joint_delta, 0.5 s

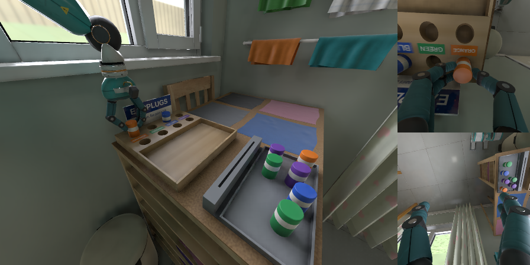R joints 118 74 -70 88 -64 114 137, 428 -270 465, 0 0 -100, 0 100 0, 126, tips 0 -75 146, 12 74 147, -12 74 147. L joints 62 111 -88 118 -88 51 -152, 280 495 74, 1 1 -100, -99 -11 -1, 26, tips 0 22 145, 12 -21 146, -12 -21 147. Torso joints 480. Base. Head 46 31. Camera 171 64 278, 59 61 -52, 72 -70 0

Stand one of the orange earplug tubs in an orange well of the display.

L493491496495491490506485t500491497i500506499m500510496 B500500500
